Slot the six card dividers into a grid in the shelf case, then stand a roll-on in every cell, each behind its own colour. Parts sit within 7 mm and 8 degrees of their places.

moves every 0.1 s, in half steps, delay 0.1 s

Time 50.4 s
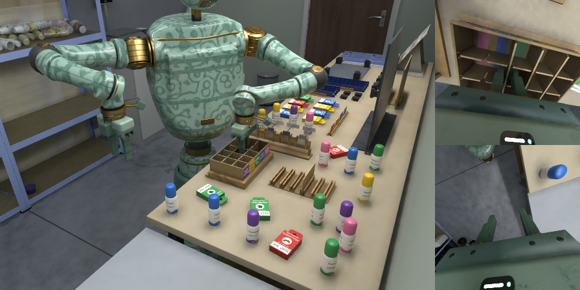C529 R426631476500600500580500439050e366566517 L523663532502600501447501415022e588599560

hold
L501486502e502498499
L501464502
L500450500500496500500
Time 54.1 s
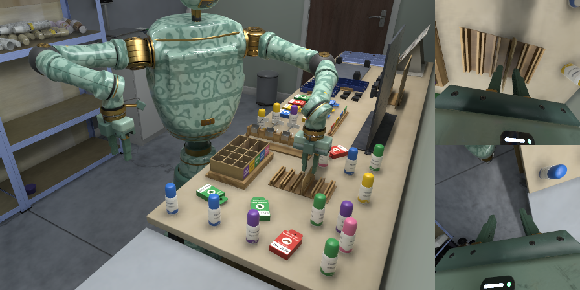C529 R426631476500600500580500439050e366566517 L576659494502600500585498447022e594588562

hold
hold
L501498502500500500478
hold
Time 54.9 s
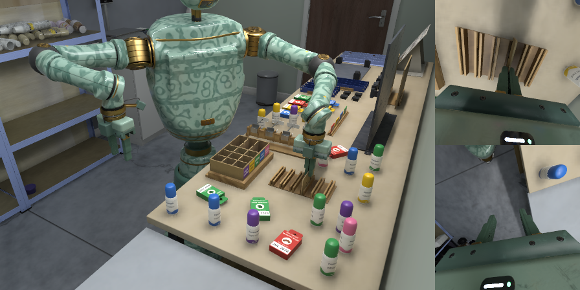C529 R426631476500600500580500439050e366566517 L576662494502600500585498447002e594589562

L499458502
L501432502
L501416502500502500500
L501424502500510500500
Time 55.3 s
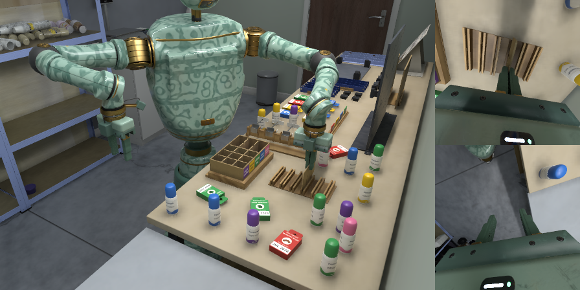C529 R426631476500600500580500439050e366566517 L576653494502600500585498447002e595584563

L499438502500518500500
L495444505500526500500
L489446511500532500500
L479454522499536498500
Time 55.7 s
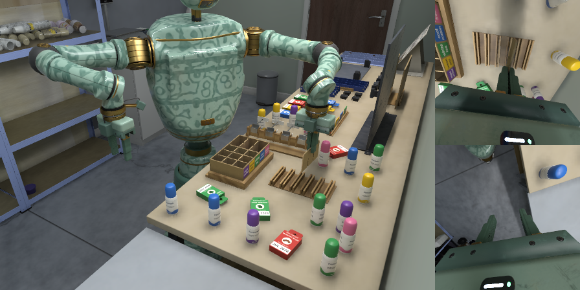C529 R426631476500600500580500439050e366566517 L575638495502600499577498437002e597577564

L471466531500536500500
L463480539502536499500
L455492547502536499500
L449498551500538500500
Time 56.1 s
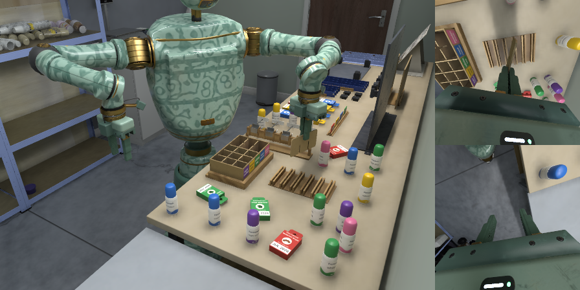C529 R426631476500600500580500439050e366566517 L569630501502600499557498418002e599574567

L448498553500538500500
L448500553500536500500
L446500554501536502500
L446500554502536501500
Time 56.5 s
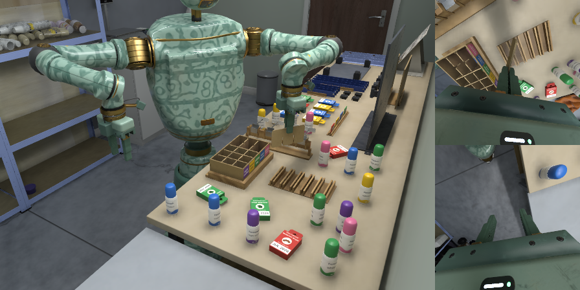C529 R426631476500600500580500439050e366566517 L557630512502600498531497405002e601574570

L448500553502536499500
L448500553500536500500
L448500553501536502500
L448500553501536502500
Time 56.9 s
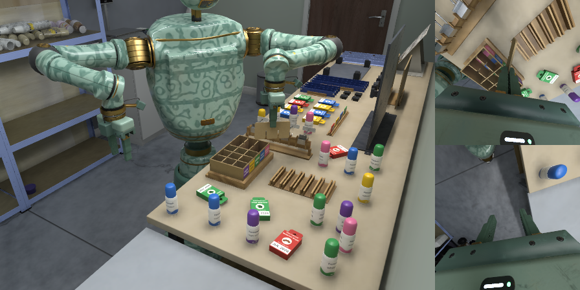C529 R426631476500600500580500439050e366566517 L545630524502600497503497400002e601574571

L448500553500536500500
L449504551500536500500
L454510545502536499500
L464524535502536499500
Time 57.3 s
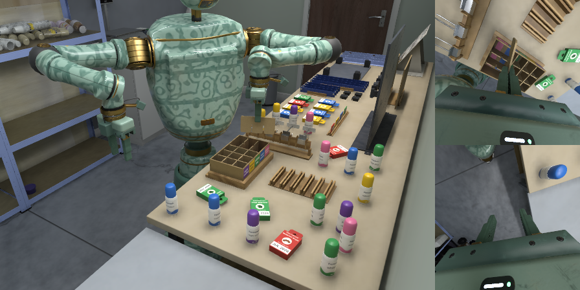C529 R426631476500600500580500439050e366566517 L534630535501600497476497403002e599575568

L477536523500536500500
L489540513501530502500
L497536505501520502500
L500520500498510501500
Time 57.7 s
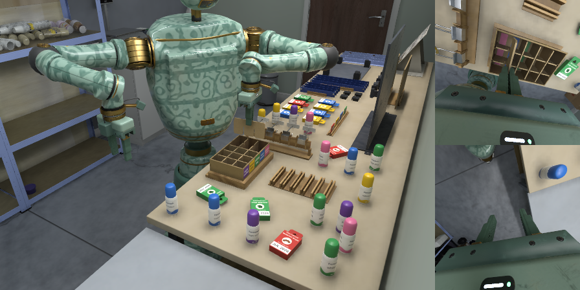C529 R426631476500600500580500439050e366566517 L528637541500600498451498413002e597581565

L500506500
hold
hold
L501506502506498498500
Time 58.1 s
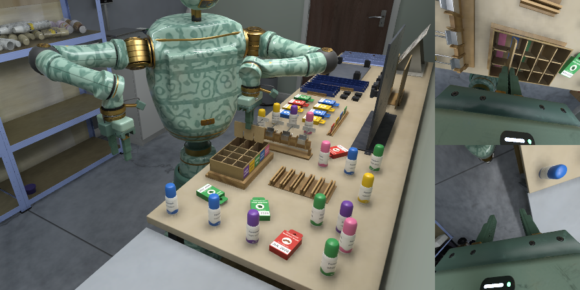C529 R426631476500600500580500439050e366566517 L528640541500600497447498415002e597584565

L501514502507498496500
L500522500505500497500e493520496
L500524500
L501526502
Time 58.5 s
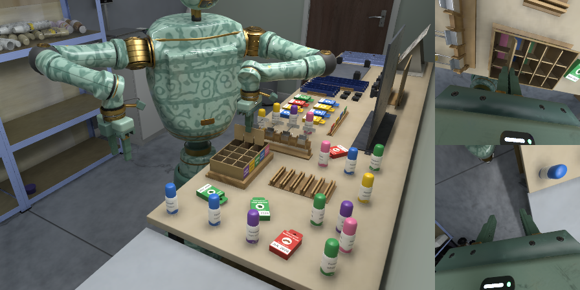C529 R426631476500600500580500439050e366566517 L528644541502600502447502415002e596586564

L501528502
L500536500
L500546500
L500550500
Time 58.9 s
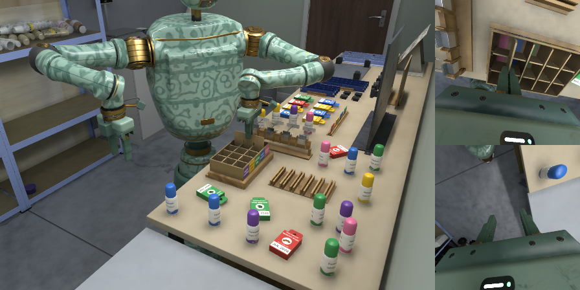C529 R426631476500600500580500439050e366566517 L528652541502600502447502415002e595592565

L500548500
L498534501
L498518501
L500508500
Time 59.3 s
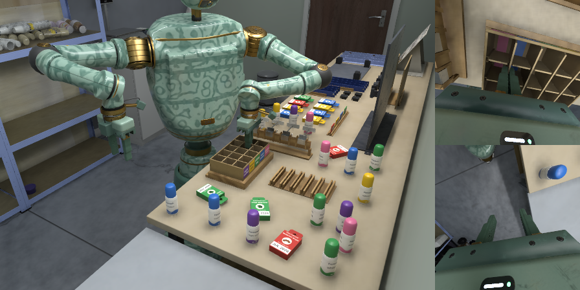C529 R426631476500600500580500439050e366566517 L528661541502600502447502415002e594599567

hold
hold
hold
hold
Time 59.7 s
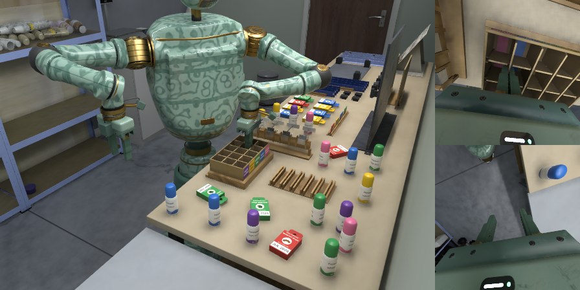C529 R426631476500600500580500439050e366566517 L528661541502600501447502415002e594599567

hold
L500504500500498500520
hold
hold
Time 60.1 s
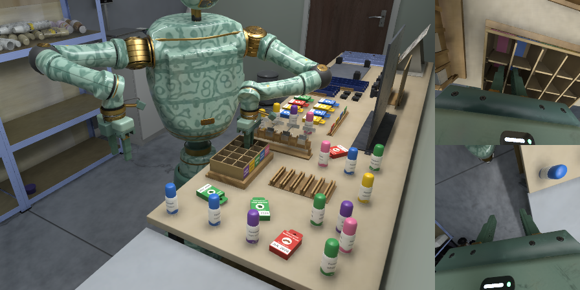C529 R426631476500600500580500439050e366566517 L528662541502600502448502415022e594600567

hold
L500488500
L500466500
L500440500
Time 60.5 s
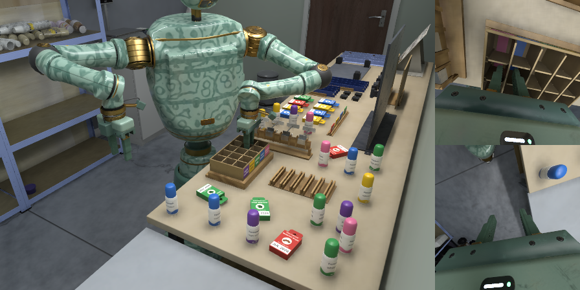C529 R426631476500600500580500439050e366566517 L528660541502600502448502415022e594599567

L502416501500502500500
L518416499500502500528
L548438493e533462532
L575466486500500500500e542482555
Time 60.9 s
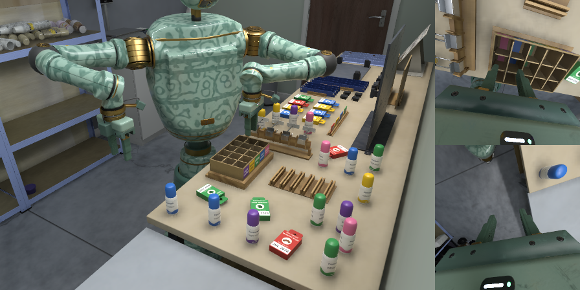C529 R426631476500600500580500439050e366566517 L531643540502600501447502415050e597587566

L592488482e546496571
L600496480e540500574
L603500481499500498500
L603500481
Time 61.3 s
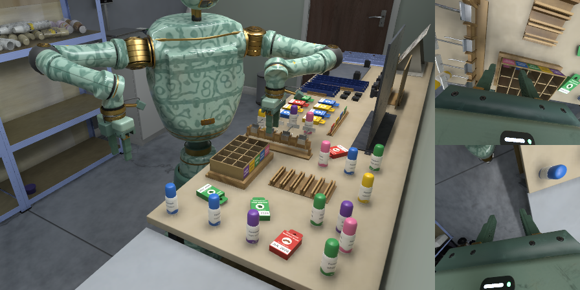C529 R426631476500600500580500439050e366566517 L552640536501600501447502415050e606585580

L604500480
L604500480
L603500481498500499500
L600502480
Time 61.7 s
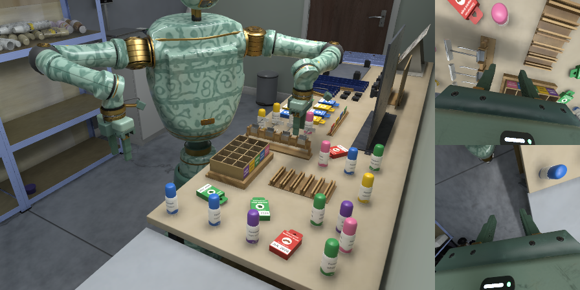C529 R426631476500600500580500439050e366566517 L575640532501600501447502415050e611585593

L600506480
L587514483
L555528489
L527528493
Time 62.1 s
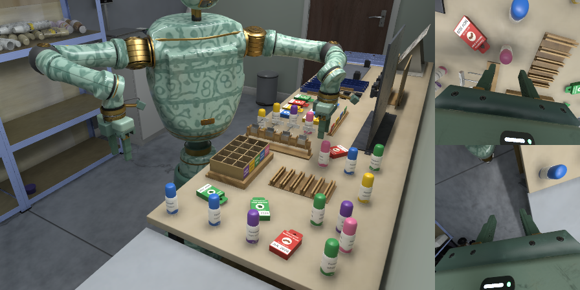C529 R426631476500600500580500439050e366566517 L595643529501600501447501415050e612585599

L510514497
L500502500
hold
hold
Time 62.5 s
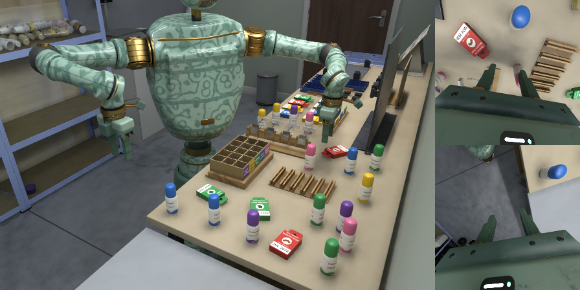C529 R426631476500600500580500439050e366566517 L597646528502600500447501415050e612587599

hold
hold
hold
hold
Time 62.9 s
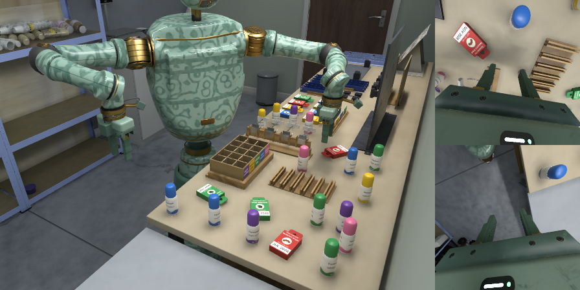C529 R426631476500600500580500439050e366566517 L597646528502600500447501415050e612587599

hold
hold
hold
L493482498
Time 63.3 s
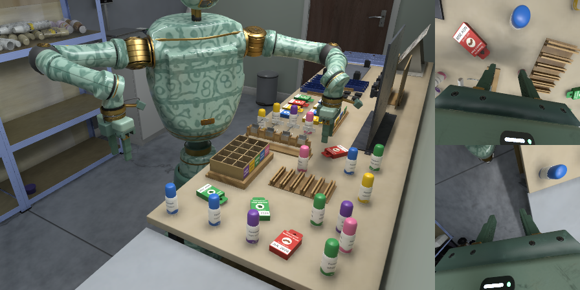C529 R426631476500600500580500439050e366566517 L597646528502600500447501415050e612587599

L481466493500496500500
L454470483500484500500
L431482475500474500500
L424496471500468500500
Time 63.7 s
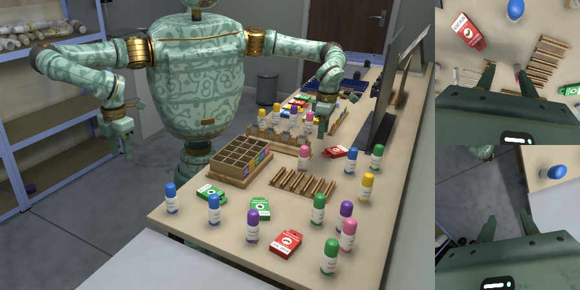C529 R426631476500600500580500439050e366566517 L590640525502600500455501411050e611585596

L428508472501468502500
L449522480501480502500
L470530489
L486520495
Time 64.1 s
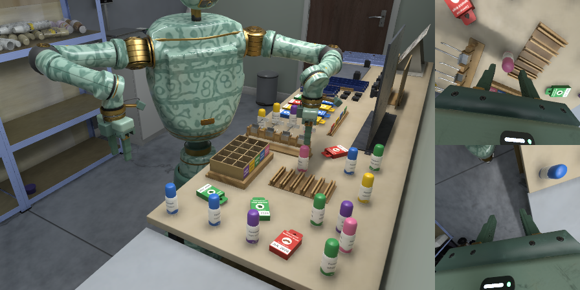C529 R426631476500600500580500439050e366566517 L577644520502600501472501404050e608586585

hold
hold
L501526504
L502552506
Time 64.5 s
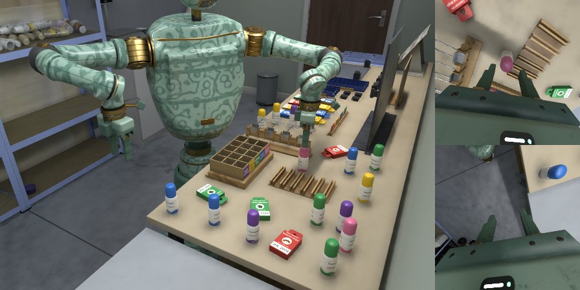C529 R426631476500600500580500439050e366566517 L576646519502600500471501404050e607587584

L501552504
L500538500
L498518501498500499500
L498504501
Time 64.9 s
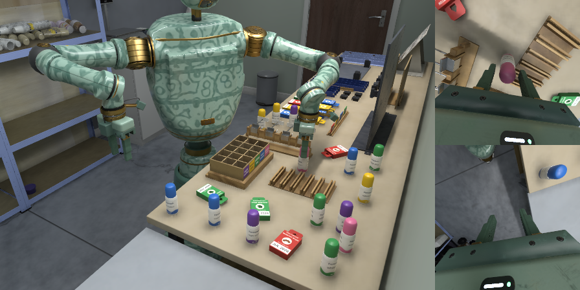C529 R426631476500600500580500439050e366566517 L576656520502600501471501404050e607593585

L501500502
L502500501500500500476
hold
hold
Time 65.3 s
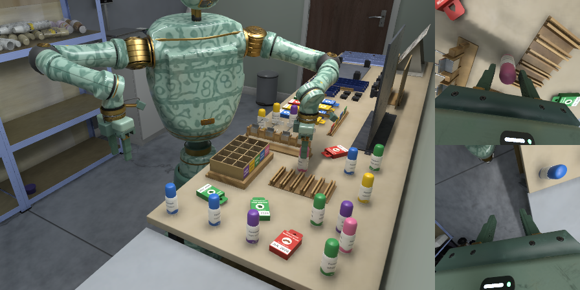C529 R426631476500600500580500439050e366566517 L576656520502600500471501404036e607593585

hold
L498494501
L498476501
L500454500
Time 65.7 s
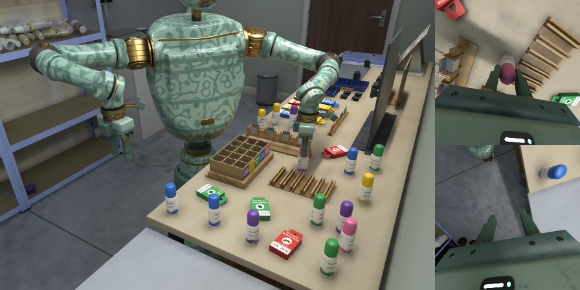C529 R426631476500600500580500439050e366566517 L576656520502600500471501404031e607593585

L501426502
L499406502
L501398502
L499402502
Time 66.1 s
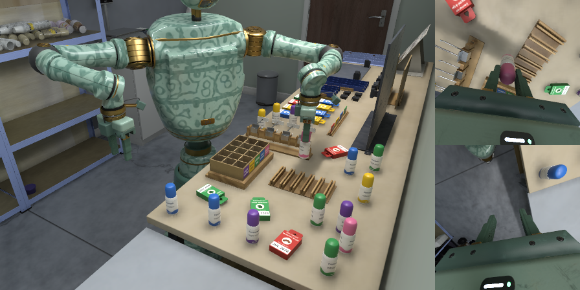C529 R426631476500600500580500439050e366566517 L576638520502600500471500404031e608585585

L488424507502492499500
L473450515502482499500
L454472529500476500500
L436484538501470502500
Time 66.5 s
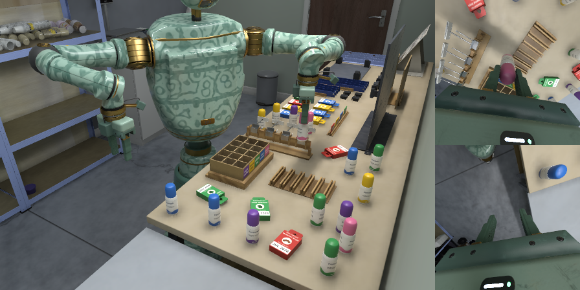C529 R426631476500600500580500439050e366566517 L572624522503600500480501402031e608576584

L421492546501468502500
L413498552502468501500
L409500553502468501500
L412500550502468501500
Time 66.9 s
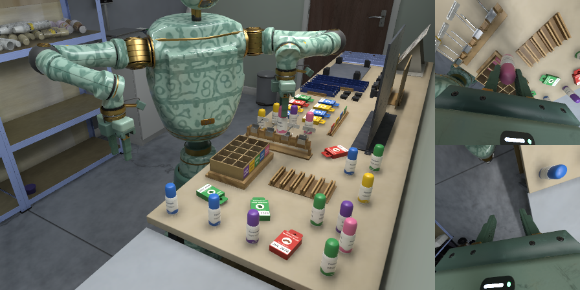C529 R426631476500600500580500439050e366566517 L554622532502600501505500400031e607570582

L430500541500474500500
L450500530500482500500
L474500517501490502500
hold
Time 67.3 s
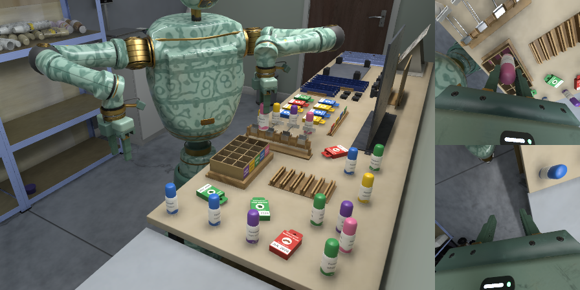C529 R426631476500600500580500439050e366566517 L541623540503600501522500402031e603566575

L500498500
hold
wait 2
L498500501
L498500499
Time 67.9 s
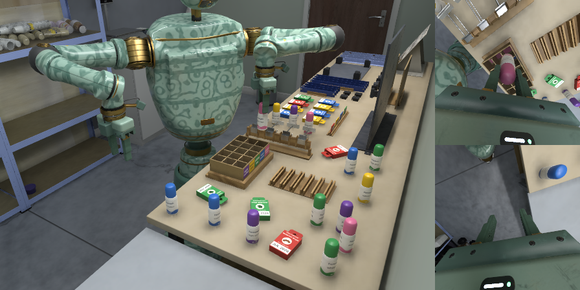C529 R426631476500600500580500439050e366566517 L540622540502600501523500403031e603565575

hold
hold
hold
L502522501501500502500
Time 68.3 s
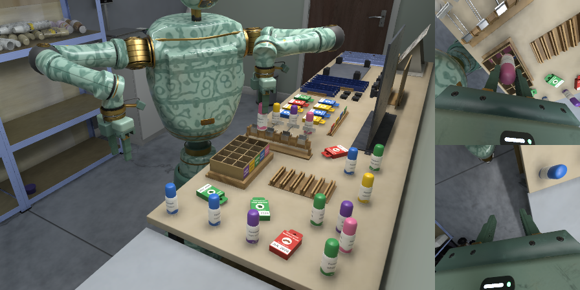C529 R426631476500600500580500439050e366566517 L540623540502600501523500403031e603565574

L502548501
L502564501499498502500
L500568500
L500560500
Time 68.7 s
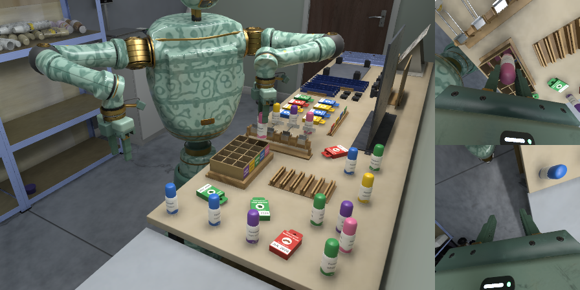C529 R426631476500600500580500439050e366566517 L541634540500600501523501403031e604572574

L499550502
L501558502
L500568500
L500556500
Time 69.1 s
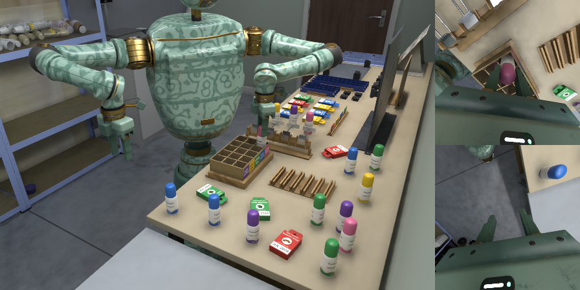C529 R426631476500600500580500439050e366566517 L541648540501600501523501403031e603582575

L498534501
L498514501
hold
hold
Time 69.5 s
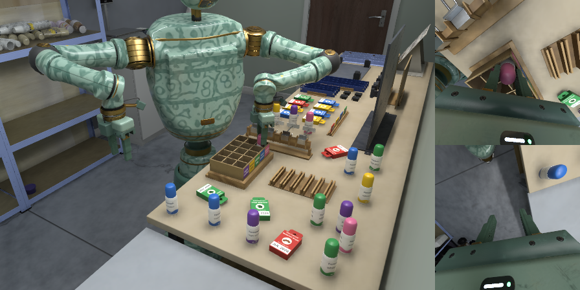C529 R426631476500600500580500439050e366566517 L540654540501600501523500403031e603588575

L501500502500500500519
hold
hold
L500498500
L500494500
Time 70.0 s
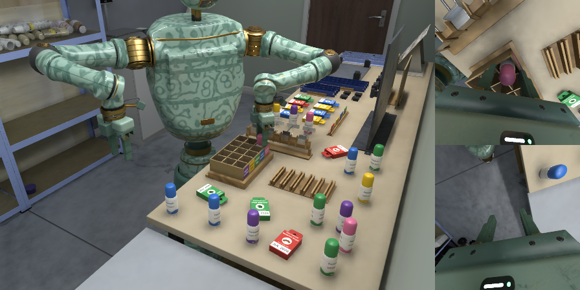C529 R426631476500600500580500439050e366566517 L541655540501600501523500403050e603588575

L500474500
L504450499
L517436495
L539436490
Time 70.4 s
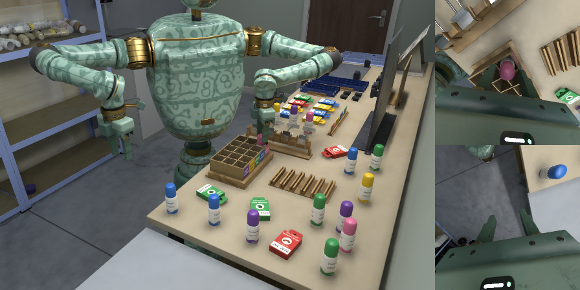C529 R426631476500600500580500439050e366566517 L541649540501600500523500403050e603584575

L569460480
L593486469
L603500466
L604500464
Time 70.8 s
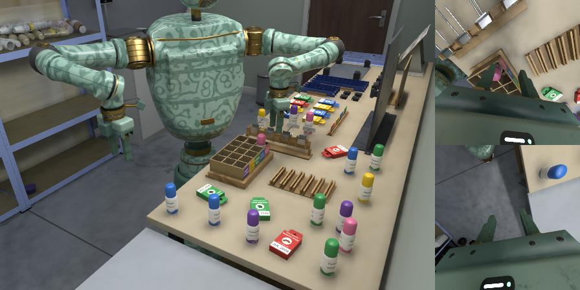C529 R426631476500600500580500439050e366566517 L555640535500600501523501403050e608578584

L604500464
L603500466
L603500466
L604500464
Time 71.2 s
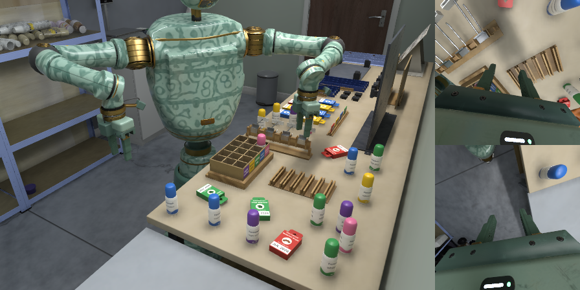C529 R426631476500600500580500439050e366566517 L578640528500600501523501403050e611579592

L604500464
L604502464
L602506464
L596510466
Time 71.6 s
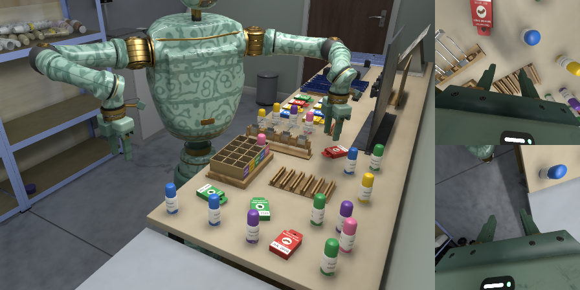C529 R426631476500600500580500439050e366566517 L602640520500600501523502403050e611580591

L570522475
L540532485
L517524493497500497500
hold
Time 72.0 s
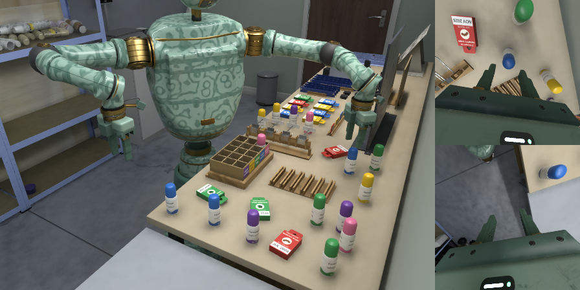C529 R426631476500600500580500439050e366566517 L617644515500600502523502403050e609583586

hold
hold
L500526500
L499552502500498500500
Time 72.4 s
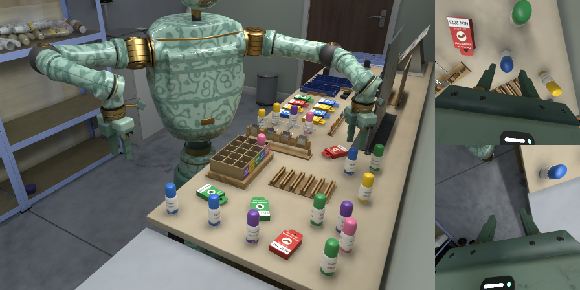C529 R426631476500600500580500439050e366566517 L618645515501600500523500403050e609584587

L499552502
L500536500
L498518501
L499506502
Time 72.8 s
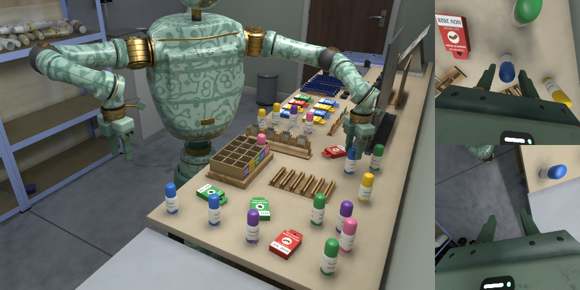C529 R426631476500600500580500439050e366566517 L618656515501600501524500403050e608589586

hold
L500498500499500498476
L500498500
L500498500500500500500
